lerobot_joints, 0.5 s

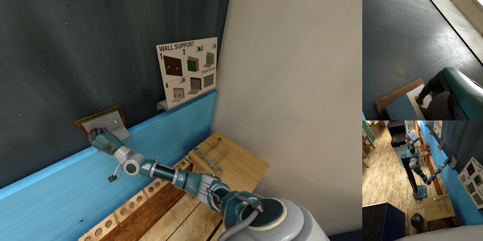R joints 28 16 -45 93 63 23 -74, 641 67 1155, 99 17 0, -9 51 86, 5, tips 17 32 124, 16 60 125, 6 45 63, -10 43 56, -22 41 51. Torso joints 811. Base. Head -32 40. Camera 125 -48 1542, 65 -40 -64, -53 -85 0
{"j1.pos": 28.0, "j2.pos": 16.2, "j3.pos": -45.0, "j4.pos": 93.0, "j5.pos": 62.6, "j6.pos": 23.4, "j7.pos": -74.0, "grip.pos": 5, "thumb_x.pos": 16.7, "thumb_y.pos": 32.4, "thumb_z.pos": 124.0, "index_x.pos": 15.5, "index_y.pos": 60.4, "index_z.pos": 125.0, "middle_x.pos": 6.2, "middle_y.pos": 44.7, "middle_z.pos": 62.6, "ring_x.pos": -10.3, "ring_y.pos": 42.8, "ring_z.pos": 55.9, "little_x.pos": -21.8, "little_y.pos": 41.5, "little_z.pos": 51.1, "t1.pos": 810.9, "forward.pos": 0.0, "left.pos": 0.0, "turn_left.pos": 0.0, "pan.pos": -31.9, "tilt.pos": 40.0}

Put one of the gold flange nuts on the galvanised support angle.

{"j1.pos": 23.1, "j2.pos": 11.4, "j3.pos": -33.8, "j4.pos": 98.2, "j5.pos": 66.1, "j6.pos": 2.8, "j7.pos": -90.1, "grip.pos": 0, "thumb_x.pos": 16.9, "thumb_y.pos": 31.2, "thumb_z.pos": 124.1, "index_x.pos": 15.6, "index_y.pos": 61.3, "index_z.pos": 124.9, "middle_x.pos": 6.2, "middle_y.pos": 44.3, "middle_z.pos": 62.9, "ring_x.pos": -10.1, "ring_y.pos": 42.3, "ring_z.pos": 56.1, "little_x.pos": -21.4, "little_y.pos": 41.4, "little_z.pos": 51.1, "t1.pos": 810.9, "forward.pos": 0.0, "left.pos": 0.0, "turn_left.pos": 0.0, "pan.pos": -31.8, "tilt.pos": 40.0}
